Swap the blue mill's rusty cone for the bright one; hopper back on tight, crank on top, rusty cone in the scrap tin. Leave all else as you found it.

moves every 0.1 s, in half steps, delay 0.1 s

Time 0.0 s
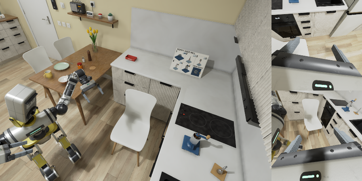C542 R362694340568545558573461444110e306734284 L436689434557565450429509430110e369700504

hold
R500496500 L500496500
R500488500e500488500 L500488500e500488500
R500476500e500476500 L500476500e500474500
R500464500e500464500 L500464500e500464500
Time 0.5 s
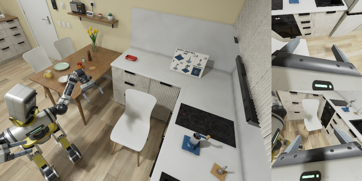C542 R362692340568545558574461444110e306733284 L436687434557565450429509430110e369699504

R500456500e502456500 L500454500e500458498
R500452500e502452500 L500452500e502456496
R500460500e502460500 L500460500e500460500
R500460500e500460500 L500460500e500460500
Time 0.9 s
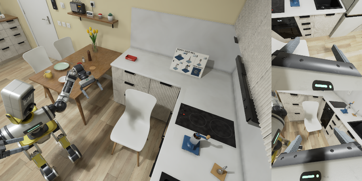C542 R362682340568545558574461444110e306724284 L436677434557565450429509430110e369690503

R500458500e500460500 L500460500e500460500
R500462500e500462500 L500462500e500462500
R500462500e500462500 L500462500e500462500
R500462500e500462500 L500462500e500462500
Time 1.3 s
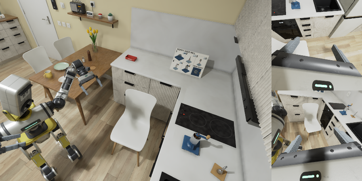C542 R362673340568545558574461444110e306715284 L436669434557565450429509430110e369681503

R500462500e500462500 L500462500e500462500
R500464500e500464500 L500464500e500464502
R500462500e500460500 L500462500e500462502
R500458500e500458500 L500460500e500460500
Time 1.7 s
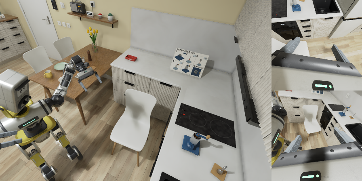C542 R362665340568545558574461444110e306707284 L436660434557565450429509430110e369672503

R500460500e500460500 L500460500e500460500
R500460500e500460500 L500460500e500460500
R500462500e500462500 L500462500e500460500
R500468500e498466500 L500468500e500466502
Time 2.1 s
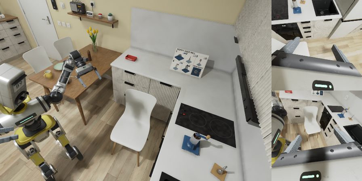C542 R362656340568545558574461444110e306698284 L436651434557565450429509430110e369663503

R500480500e496478498 L500478500e498474504
R500492500
hold
hold
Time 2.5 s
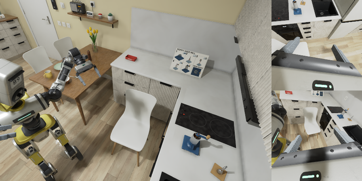C542 R362652340568545558573461444110e306693284 L436648434557565450429509430110e369658504

hold
hold
R508498499506500498500
R518496499512500495500
R530496498517500493500
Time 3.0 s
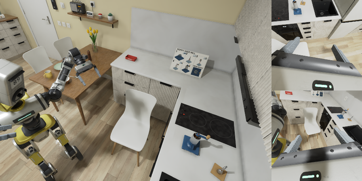C542 R363652340568543559573462444110e306693284 L436648434557565450429509430110e369658504

R538494497523500490500
R534494497521500492500
R524496498514500495500
R512498499
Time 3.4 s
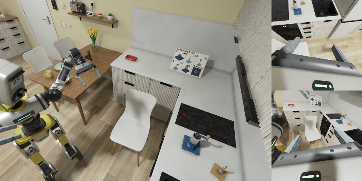C542 R370651339570530565571466438110e308700285 L436648434557565450429509430110e369658504

hold
hold
hold
B503500503
R498500500502500500500 B511500512
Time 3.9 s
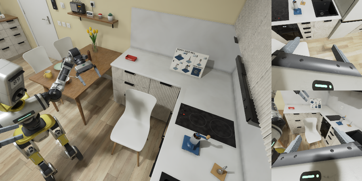C542 R372651339570528565571467438110e309701286 L436648434557565450429509430110e369658504

B522500525
R506502498 L504502498 B533501537
B544502548
B552503558
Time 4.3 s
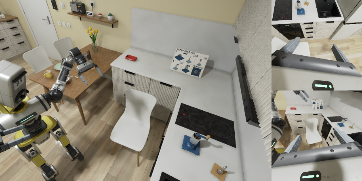C542 R382651338566527570575467442110e324702280 L440647437561565454434509425110e368658502

R504500500 L502500502 B558504565
B562504570
B564504572
B564504572
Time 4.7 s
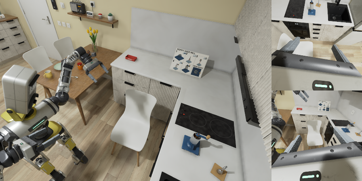C542 R414651339551527582585467458110e368702271 L451647447569565467450509414110e368658497

R500500502 B562504569
B557504564
B550503557
B542502548
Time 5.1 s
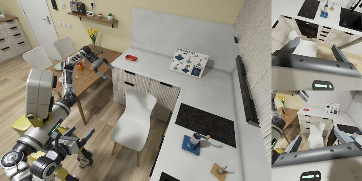C542 R448651346532527591592468477110e417702270 L462648460574565482469509405110e370658491

L498500500 B533501537
R496498498 B522501525
L498500498 B510500512
R496498498 L498498498 B506500503
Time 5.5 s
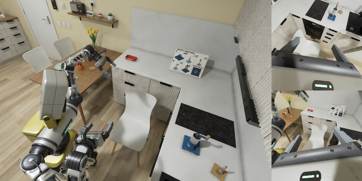C542 R466651354521527594594468488110e444702274 L466648468575565491480509402110e371658488

B513500499
B527500499
B540500500
R506502500500500500500 B550500500
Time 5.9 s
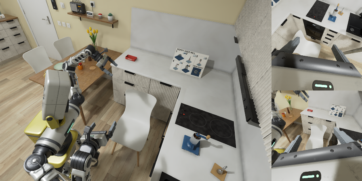C542 R471651353521527594594467488110e450702273 L471647467576565491481509402110e377658487

B557500500
B562500500
B563500500
B562500500
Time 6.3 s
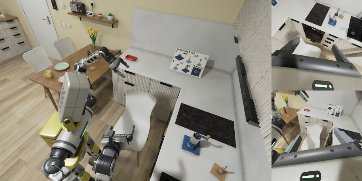C542 R495651350522527594594467488110e474702270 L495647464576565491481509402110e401658484

B558500500
R498500500 B551500500
B542500500
B531500500
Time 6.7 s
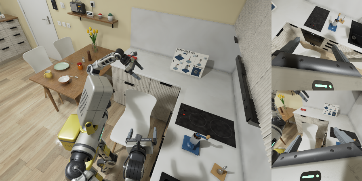C542 R522651346521527594594467488110e500702267 L522648461575565491481509402110e426658480

B519500500
B507500500
B501500500
B500500500
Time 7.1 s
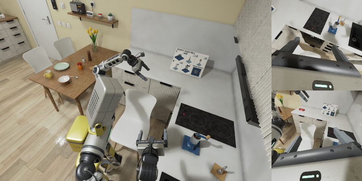C542 R531651345521527594594467488110e509702265 L531648459575565491481509402110e436658479

B502500500
B504500500
B506500500
B507500500
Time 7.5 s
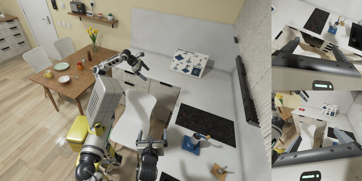C542 R531651345521527594594467488110e510702265 L531648459576565491481509402110e436658479

L500500500 B507500500
B507500500
B508500500
B509500500
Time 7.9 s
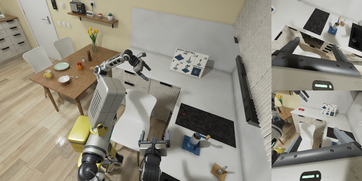C542 R534651345521527594594467488110e513702265 L534648459576565491481509402110e439658479

B509500500
B509500500
B510500500
B510500500
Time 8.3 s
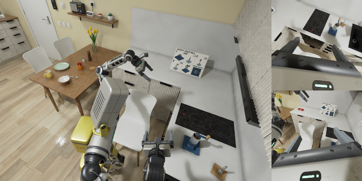C542 R538651344521527594594467488110e516702264 L538648459576565491481509402110e443658478

B511500499
B511500499
B511500500
B510500501
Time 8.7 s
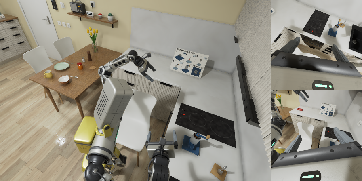C542 R543651343522527594594467488110e521702264 L543647458576565491481509402110e448658478

B510500500
B510500500
B509500500
B509500500
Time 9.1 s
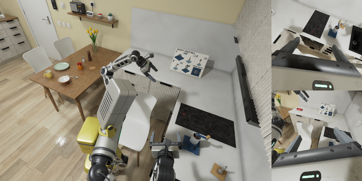C542 R547651343522527594594467488110e526702263 L547647457576565491481509402110e452658477

B508500500
B508500500
B507500500
B506500500
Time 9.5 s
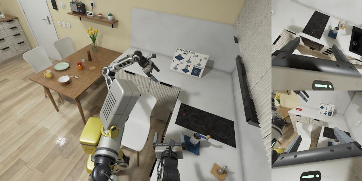C542 R550651342522527594594467488110e529702263 L550648457576565491481509402110e456658476

B505500500
B505500500
B504500500
hold
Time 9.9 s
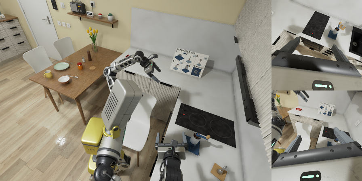C542 R553651342522527594594467488110e532702262 L553647456576565491481509402110e458658476

B501500500
hold
hold
B501500500
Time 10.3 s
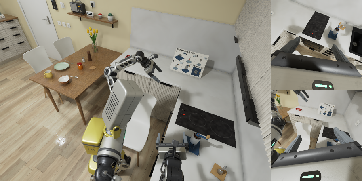C542 R554651342522527594594467488110e532702262 L554647456576565491481509402110e459658476

hold
B502500500
B503500500
B503500500
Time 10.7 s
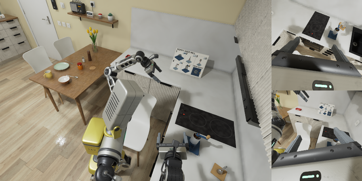C542 R554651342522527594594467488110e533702262 L554647456576565491481509402110e459658476

B503500500
B504500500
B504500500
B505500500
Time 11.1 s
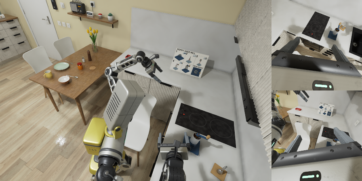C542 R556651342522527594594467488110e534702262 L556647456576565491481509402110e461658476

B505500500
B505500500
B505500500
B505500500
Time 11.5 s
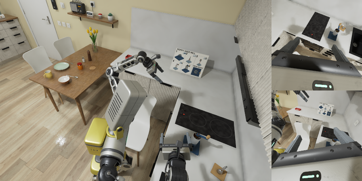C542 R558651341522527594594467488110e536702262 L558648456576565491481509402110e463658476

B505500500
B505500500
B505500500
B505500500
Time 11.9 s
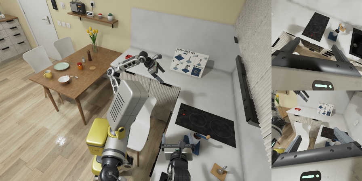C542 R560651341522527594594467488110e539702261 L560647455576565491481509402110e465658475

B505500500
B505500500
B505500500
B504500500
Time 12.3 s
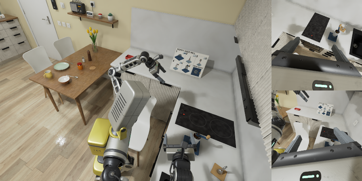C542 R562651341522527594594467488110e541702261 L562647455576565491481509402110e467658475

B504500500
B503500500
B503500500
B502500500
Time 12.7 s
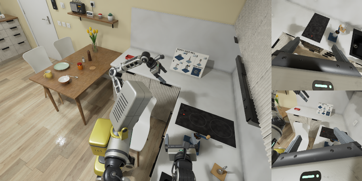C542 R564651340522527594594467488110e542702261 L564647455576565491481509402110e469658475

B502500500
hold
B501500500
hold
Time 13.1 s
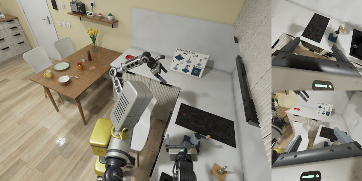C542 R565651340522527594594467488110e543702261 L565648455576565491481509402110e470658475

hold
R510508505500504502500 L502514498
R523520510500510506500 L504534496500502500500
R542534521501518510500 L507560493498504502500
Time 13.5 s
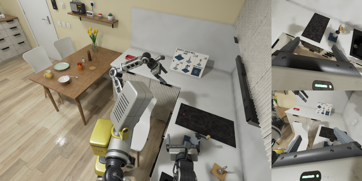C542 R567652341523527593594468486110e543702261 L565650454576565491481509402110e470659475

R556546527499526512500 L509580491498504502500
R565554531499530514500 L513590487498506502500
R567558531499532514496 L517594483498506502500
R569558530499532514500 L524594476498506502500
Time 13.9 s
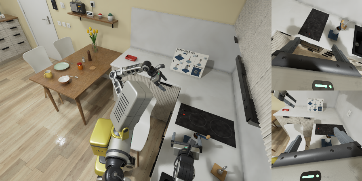C542 R579662347538531587592477468110e543705261 L568667452574566487477507403110e468667478

R569558530501532514477 L530590469498506504500
R569558530501532516500 L537584465498506504500
R569560530499532516477 L545578460496508502500
R569558530499532516500 L550570454496508502500
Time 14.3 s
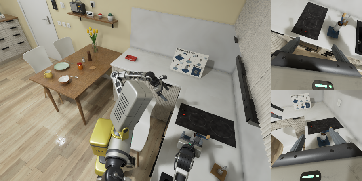C542 R592674353552535578585486449083e545708266 L574685446572567484473506404110e470671479

R567558531499534514495e518516545 L556562447498506502500
R567560529499534514500 L561552443498506502500
R567560529501532516500 L565542440498506502500
R562556527501530514500 L565530442498506502500
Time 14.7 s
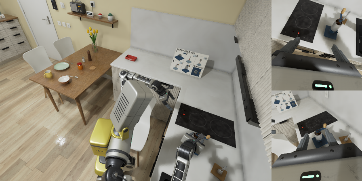C542 R609688360566543561569496428055e549711275 L588700433570568478467503406110e487670484

R556552525499528514500 L564522445498506502500
R554548524499528512500 L562516447498504502500
R554548524499526512500 L562512447498504502500
R546544520499524512500 L554508449498504500500
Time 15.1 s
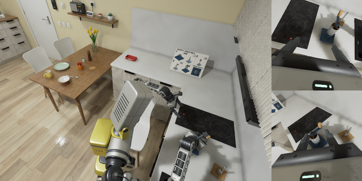C542 R621700366573551546552502415055e552712286 L602705421567569474463501407110e516690485

R533530515501518508500 L539504461
R519516510500510504500 L522502476500502500500
L509500489
R502502500
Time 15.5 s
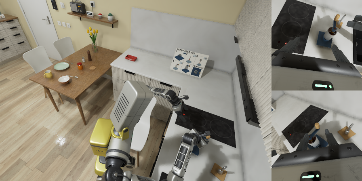C542 R628706369575555538542505409055e554711294 L609706414566570472461500408110e532703477

hold
hold
R510506505
R521514510
R536524517
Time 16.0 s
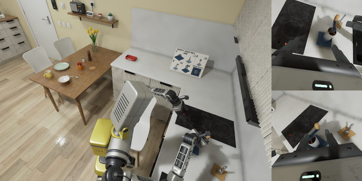C542 R629706369575555538542505409055e554711295 L609705414566570472461500408110e533703477

R548532520502502500500
R548532520
R540528519500500500500
R534524517
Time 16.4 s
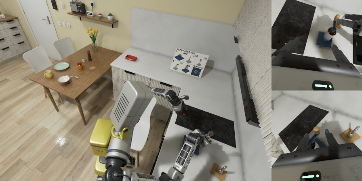C542 R638713373575555537541505409055e554710301 L610705414566570472461500408110e533703477

R529520516500500500500
R521516510e505484514
R512510505e504484502
R506504501
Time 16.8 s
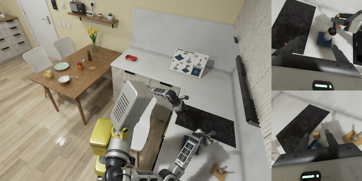C542 R644717377575555537542505409055e555708307 L610705414566570472461500408110e533704477

hold
hold
R500500500500500500460
R500500500500500500460
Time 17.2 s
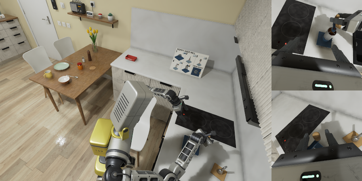C542 R645718377575555537542505409055e555707307 L609705414566570472461500408110e533703477

R500500500500500500460
R500500500500500500479
hold
hold
R500496500500500498500 L500502500508510501496
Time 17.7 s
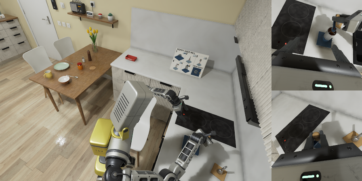C542 R645718377575555537542505409021e555707307 L609705414566570472461500408110e533703477

R500492500498500496500 L498504500520524502484
R500484500497500492500 L496504500536542501500
R498476500497500490500 L496504500550556502490
R498468500498500494500 L496506500559568505500
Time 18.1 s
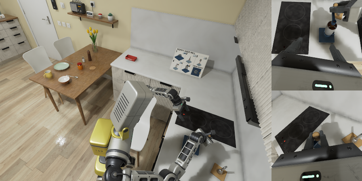C542 R645715377577552537542502409021e555707306 L609706414559576472441518421084e535703476

R498464496498500496500 L494508502561574505500
R491462485 L492506503555578505500
R481468467500500502500 L494504502551580508500
R469482444 L494506500547582512500e532470477
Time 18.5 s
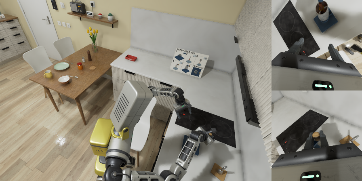C542 R644708375578551536542500409021e556704304 L608708415541589479410537478084e544700470

R460496425502498504500 L494506500543584512500e523454486
R453506414502498504500 L492504503537588513500e517444491
R450510412502500504500 L492502503532590517500
R455520421500500504500e486516451 L494502502528590518500e515444485
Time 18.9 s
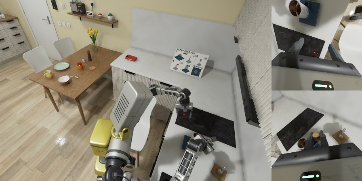C542 R634707358577552537542502409021e554709288 L606709415521597489416524548084e549691466

R464536433500498506500e464528433 L494504502525590516500e507432487
R474560452e463536445 L495502506519592512500e505448488
R484584471 L496504502513594511500e509470485
R493596487 L500504502509590507500e505476490
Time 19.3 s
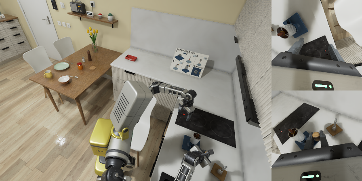C542 R627717345575554538543503410021e546716273 L605709415504600497466504594084e552680463

R495600492 L500502502506584503500
R495602492 L498500500502566502500
R495602490 L498502500502542502500
R495592492 L500502500502520502500
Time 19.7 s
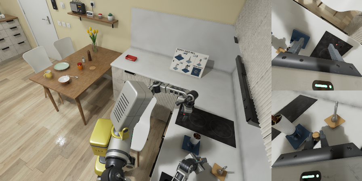C542 R626739343575554538543504410021e539726271 L605710416500600499520501598084e553677461

R496578494
R498558496
R500540500
R500524500
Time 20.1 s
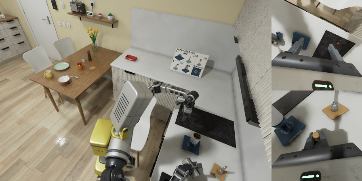C542 R626755342575554538543503410021e533734271 L605710416500600500526500597084e554677461

R498512500
R500506500
R500502500500500500529
hold
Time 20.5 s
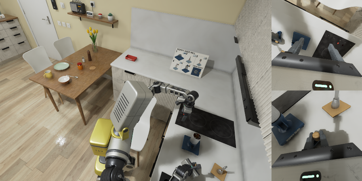C542 R626757342575554538543504410021e533735271 L605710416500600500525500597084e554677461

hold
hold
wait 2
R494496497 L509502487
R485490493 L520504470
